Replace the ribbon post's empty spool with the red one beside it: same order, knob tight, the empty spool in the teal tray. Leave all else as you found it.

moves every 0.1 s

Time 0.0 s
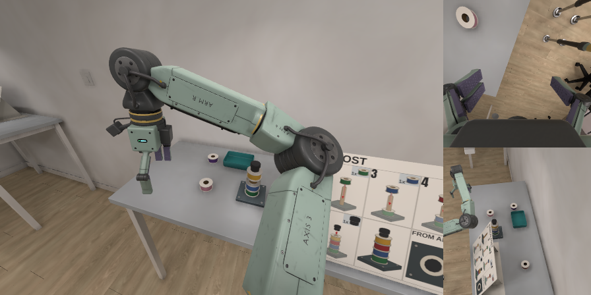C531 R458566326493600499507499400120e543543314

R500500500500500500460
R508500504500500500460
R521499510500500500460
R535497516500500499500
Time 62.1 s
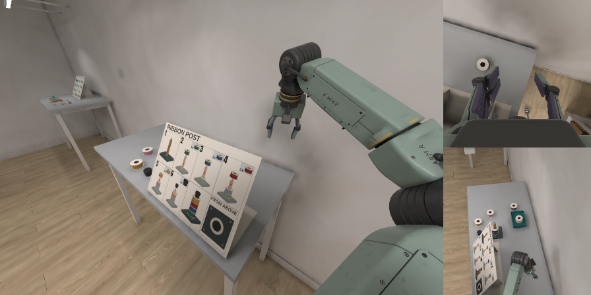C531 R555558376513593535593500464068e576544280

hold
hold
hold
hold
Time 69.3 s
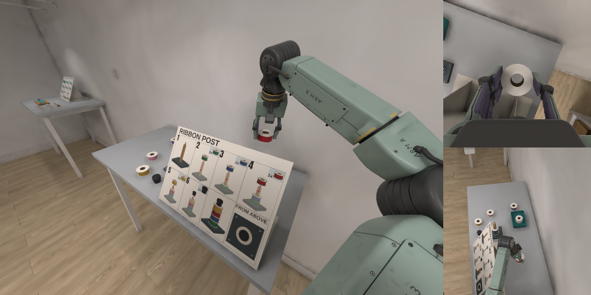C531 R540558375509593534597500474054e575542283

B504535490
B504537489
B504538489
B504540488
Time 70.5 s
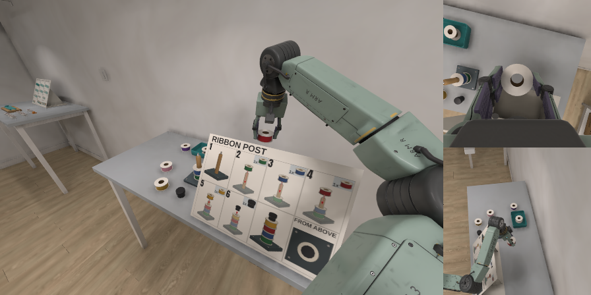C531 R540558375509593534597500474054e574542284

B505545487
B505545487
B505546486
B505546486
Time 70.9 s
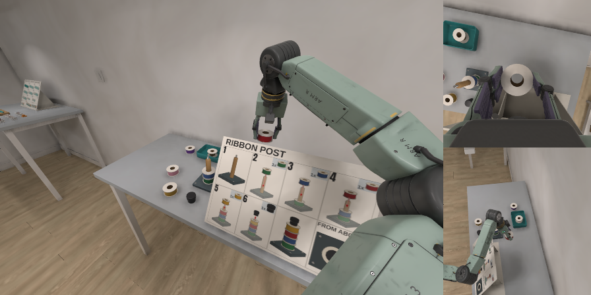C531 R540558375509593534597500474054e576542283

B505546487
B505544487
B506543487
B505542488
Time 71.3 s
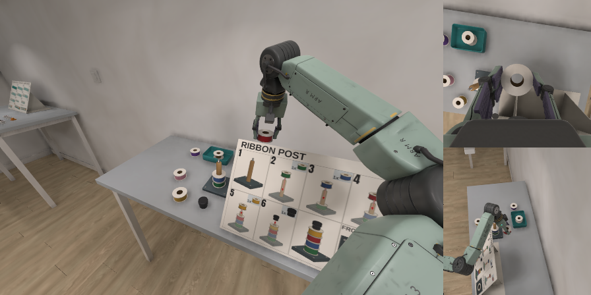C531 R540558375509593534597500474054e576542283

B505542488
B505541488
B505539488
B504538489
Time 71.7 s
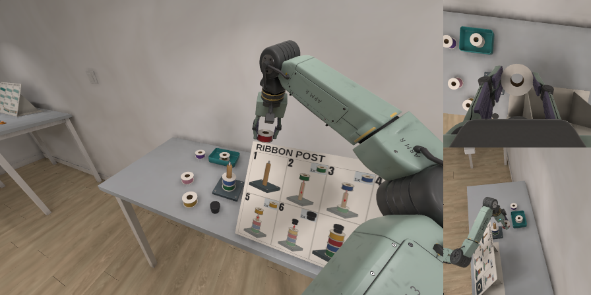C531 R540558375509593534597500474054e575542283

B504535489
B504533490
B503532490
B503531491
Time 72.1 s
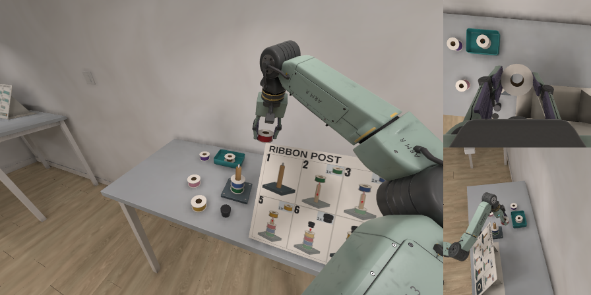C531 R540558375509594534597500474054e575542283

B503529492
B503527492
B503525492
B503522493
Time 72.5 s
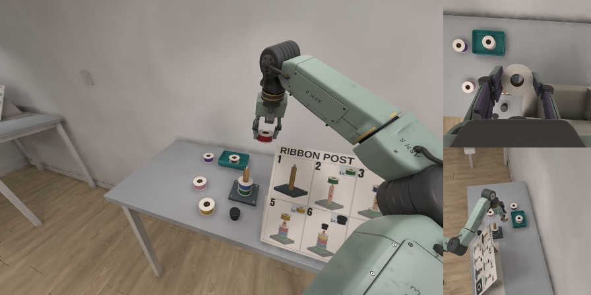C531 R540558375509593534597500474054e575542283

B502520494
B502517495
B502515496
B501512497
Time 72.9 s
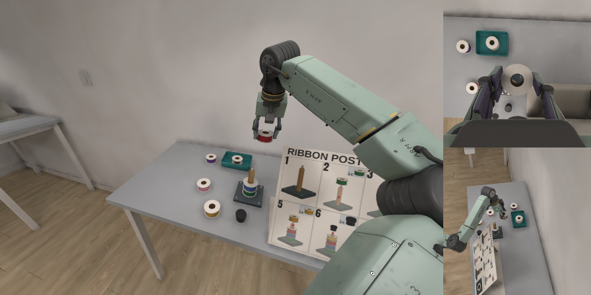C531 R540558375509593534597500474054e574542283

B501510497
B501507498
B500505499
hold
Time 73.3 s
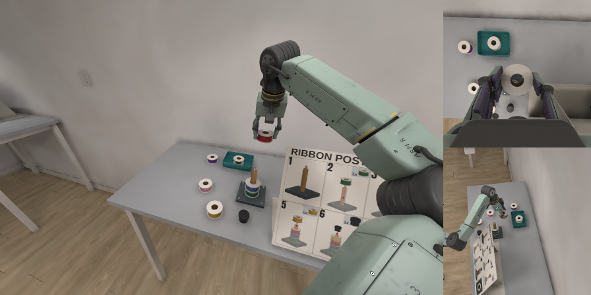C531 R540558375509594534597500474054e574542283

hold
hold
hold
hold
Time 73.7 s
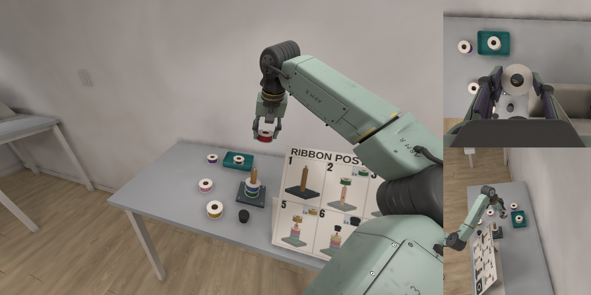C531 R540558375509593534597500474054e574542283

R494509490
R487520480499499500500
R483528472498498500500
R481531471498497501500
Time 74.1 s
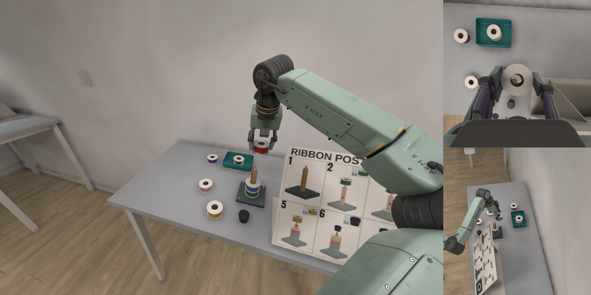C531 R535567366509594534597500476054e578545279

R485533477498498501500
R491529485498498501500
R496518493498499501500
hold
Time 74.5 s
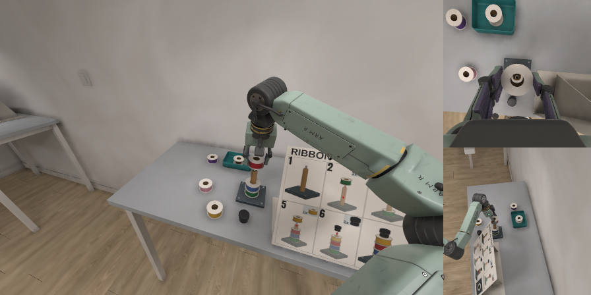C531 R531577360507595532597500478054e582550276

R499500500
hold
R500501500
R500506501
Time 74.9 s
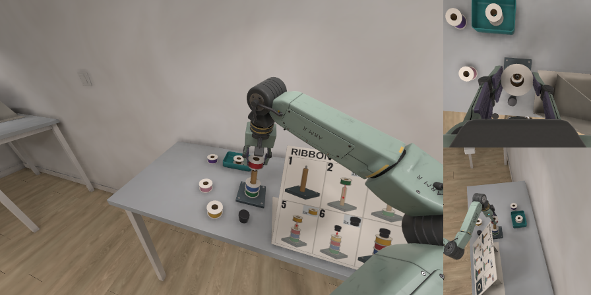C531 R531577360507595532597500478054e582550276

R500513501
R500517501
R501518500
R500520500
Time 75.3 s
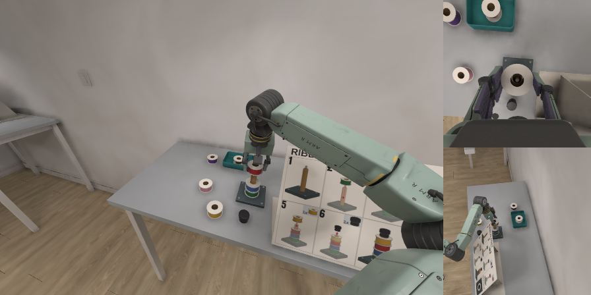C531 R531585361507595532597500478055e583553276

R500522500
R500526500
R500526500
R500522501
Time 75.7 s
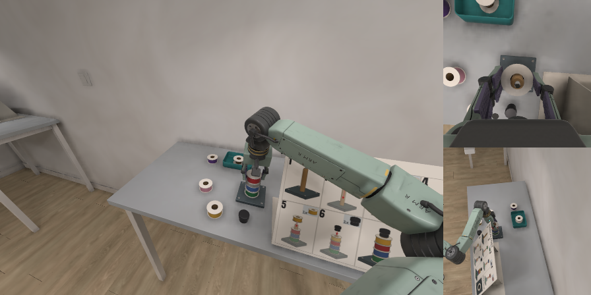C531 R531596360507595532597500478054e585558276

R500514501
R500507501
R500503501
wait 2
R500501501500500500519
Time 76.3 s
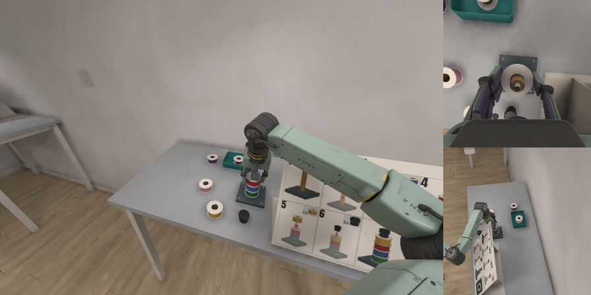C531 R531598361507594532597500478054e586560276

R500499501
R500494501
R500487498
R501481492500499500500
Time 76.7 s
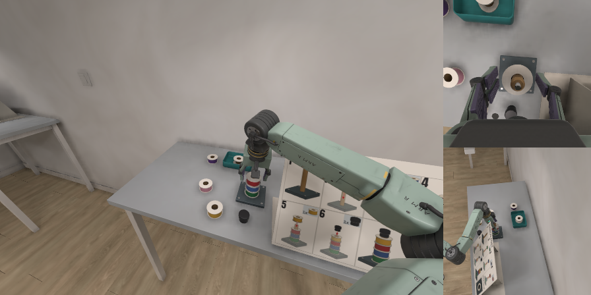C531 R531595360507594532598500478074e585559275

R501478484499498500500
R490483473499495500500
R477492464499492500500
R467502465499491500500
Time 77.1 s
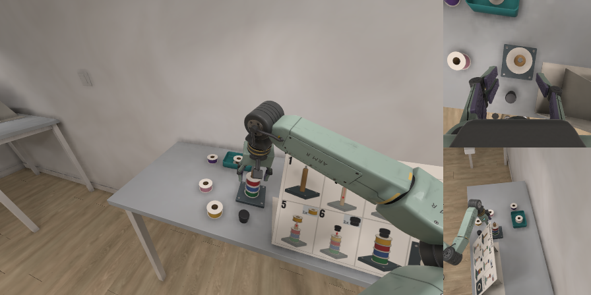C531 R527588350505595532599500485074e586556270

R461508470499490500500
R458514477499490500500
R456518481499490500500
R455523488499490501500
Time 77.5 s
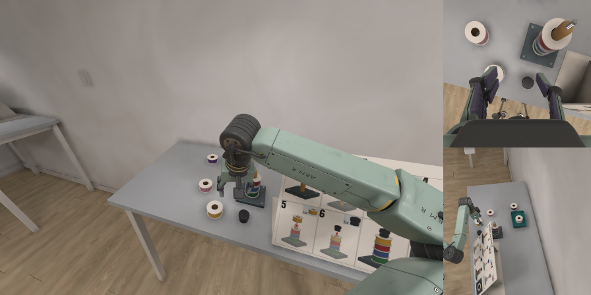C531 R509594338501595532600499500074e584556274

R459526496499491501500
R469526503499493501500
R479521508500495500500
R489512507
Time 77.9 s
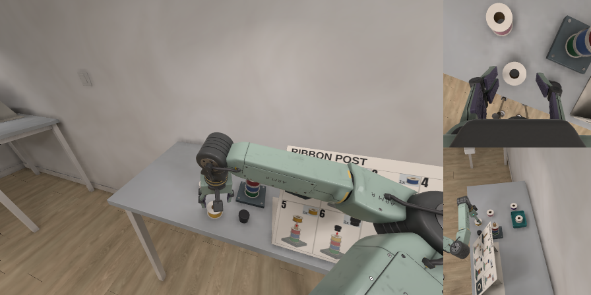C531 R496603338498595531600499510074e580557286

R497504503
R500500500500500501500
hold
R500502500
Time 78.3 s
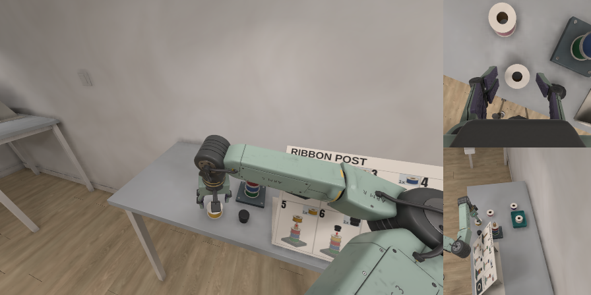C531 R494605339497595531599500511074e579557287

R500510500
R501519500
R501523500
R500520500
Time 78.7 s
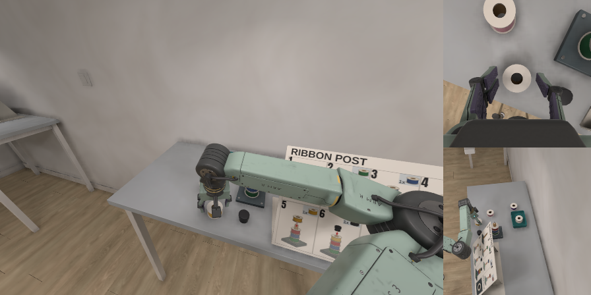C531 R495611339497595531599500511074e580560287

R499512500500500501500
hold
hold
hold
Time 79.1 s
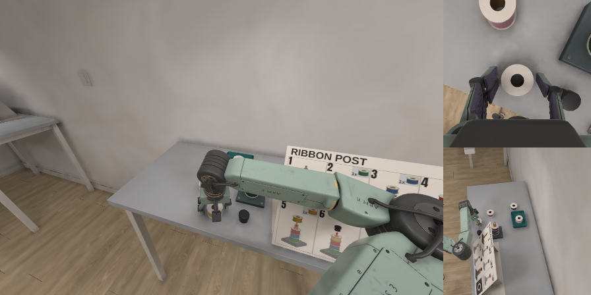C531 R494615339496595531599501511074e580562287

R500500500500500500475
hold
hold
hold
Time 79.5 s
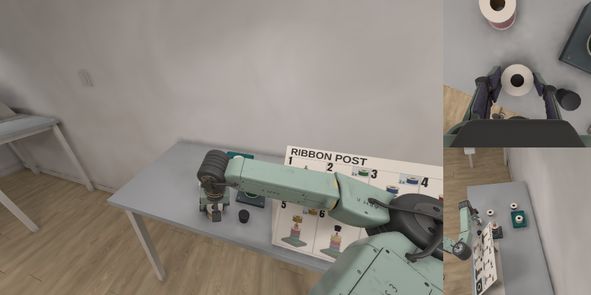C531 R494615339496595531599501511057e581562287

hold
hold
hold
R500500500500500500492
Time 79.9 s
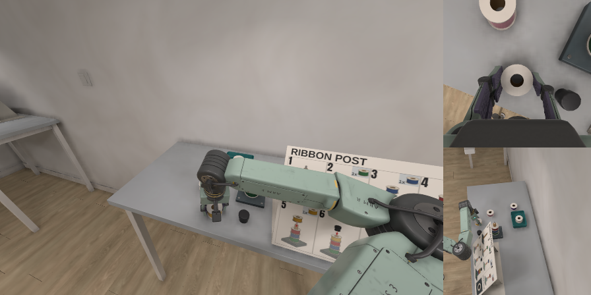C531 R494615339496595531599501511055e581562287

R501494500
R501484500
R503472502500502500500
R508463505500505499500
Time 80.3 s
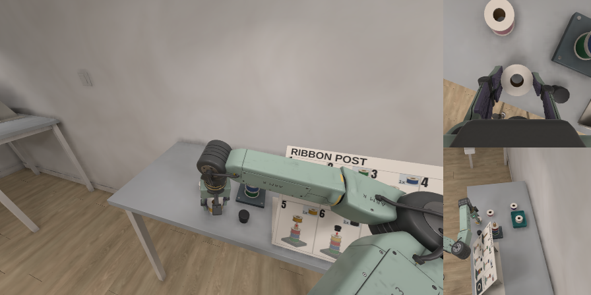C531 R495606340497595531600501509055e580559286

R515457508499507499500
R521458512499508500500
R526461515500508500500
R529465517500508500500
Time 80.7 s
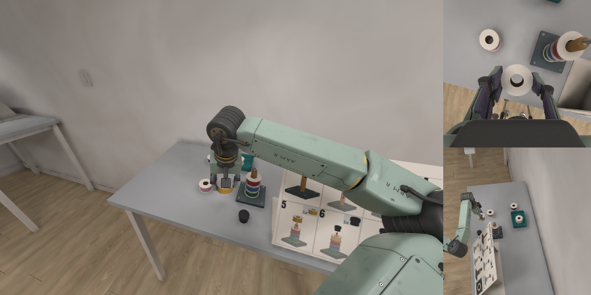C531 R505589345500595530600500497055e580552282

R533468519500509500500
R536471520500509499500
R538476521501509499500
R539481522501509499500
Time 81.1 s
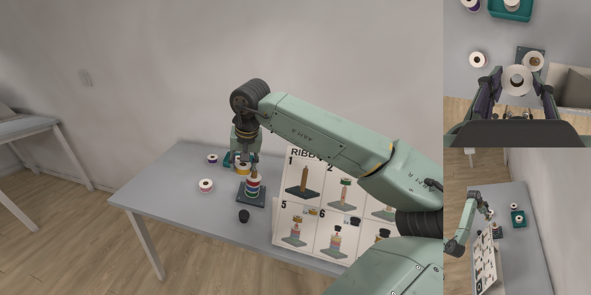C531 R519578353504595530599500485055e580549278

R536490520501507499500
R528501516501504499500
R518506510501502499500
R508504505
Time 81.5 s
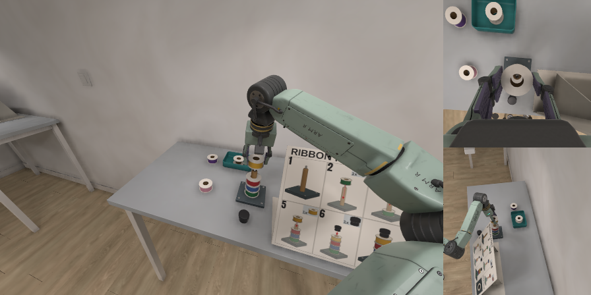C531 R531576360507595530598500478055e581550277

R501501501
hold
hold
R500506500500501501500
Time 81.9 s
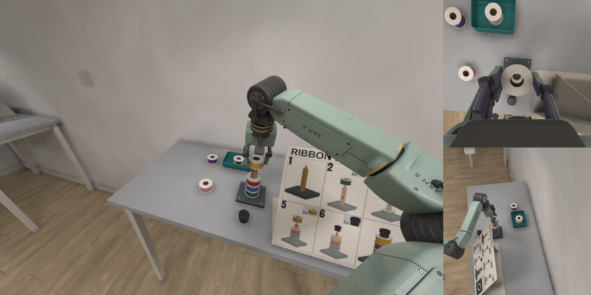C531 R531577361507595530598500478055e581550277

R499513500
R500517500
R500518500
R500519500
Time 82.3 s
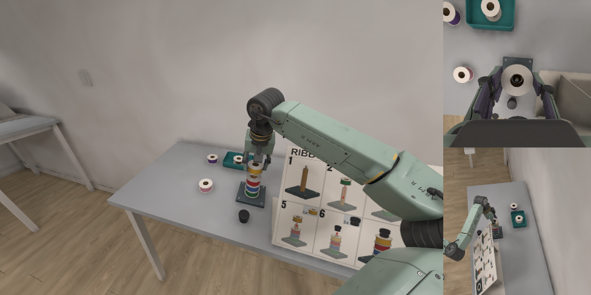C531 R531584361507595530597500477055e583553276

R499520500
R499517500
R500512500
R500507500
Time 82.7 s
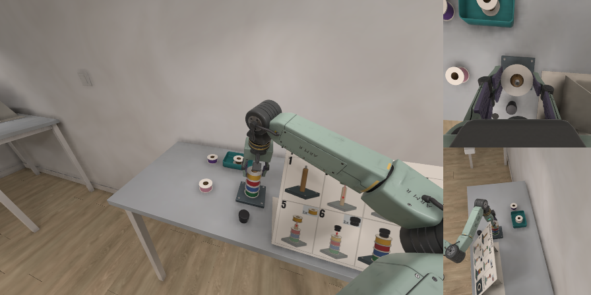C531 R531591361507595530597500477055e584556276

hold
hold
R500500500499500500513
R500498500
R500494500
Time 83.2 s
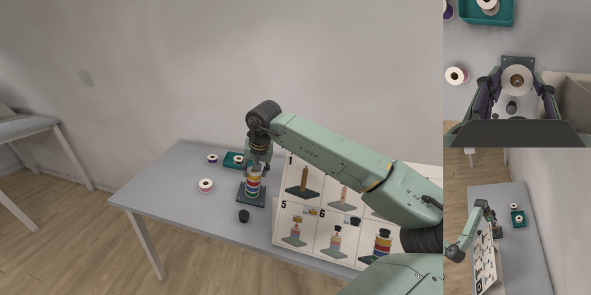C531 R531591361507595530597500477061e584556276

R499488499
R498482495499499500500
R495480488498498500500
R489490474494494500500
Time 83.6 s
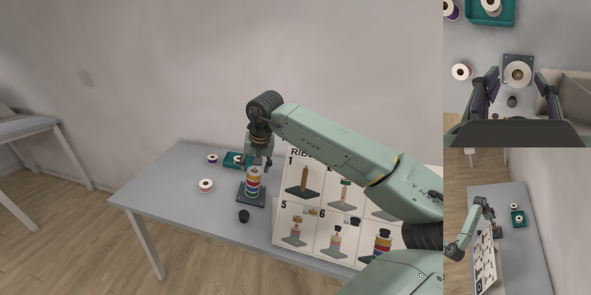C531 R530584358506596529598500479068e583553276

R484505462490491500500
R482518458488489500500
R483526461488489501500
R486533467487489501500
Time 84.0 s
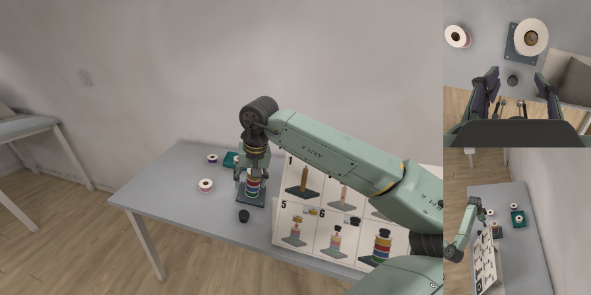C531 R523590341503599515600498494068e585555274

R488538472488489502500e505516501
R492537481490491502500e503505497
R496529491494494501500e501498496
R499516497e500499498
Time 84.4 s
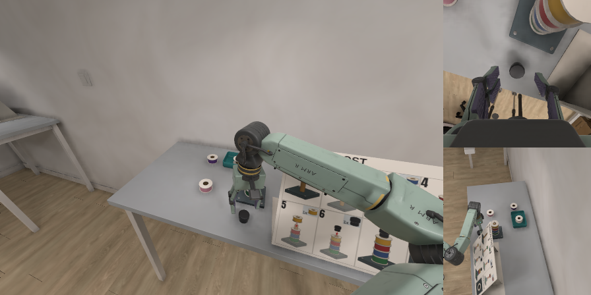C531 R520605333500600501600500507068e586558273

R500506499
hold
hold
R500509499499500501488
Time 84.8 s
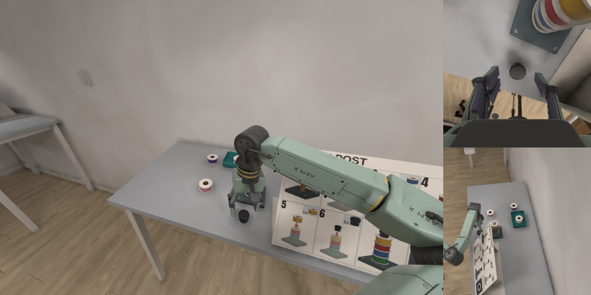C531 R520606333500600501600500508068e586559273

R500519499
R500523499
R500521500
R500512500
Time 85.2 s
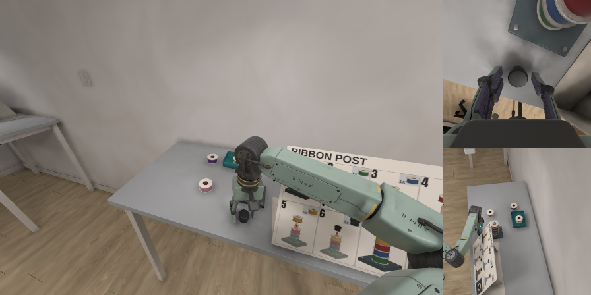C531 R520615332499600500600501508056e587563273

R500504500
hold
hold
R500500500500500500468
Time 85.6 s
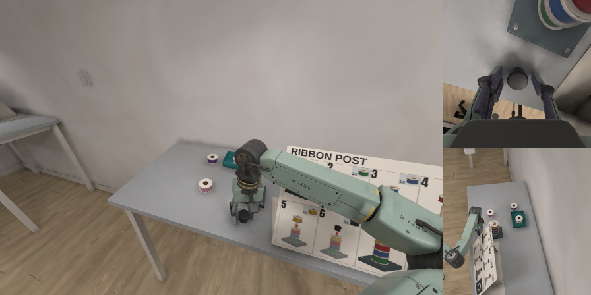C531 R520616332499600500600501508056e588564273

hold
hold
hold
hold
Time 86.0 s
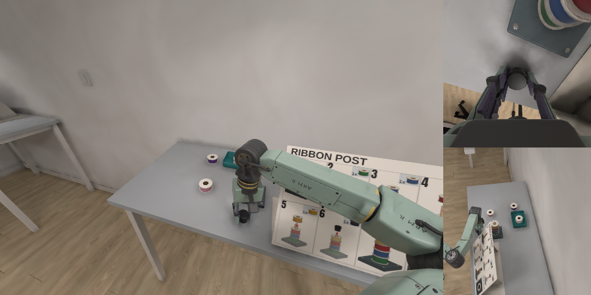C531 R520616332499600500600501508036e588564273

hold
hold
hold
hold
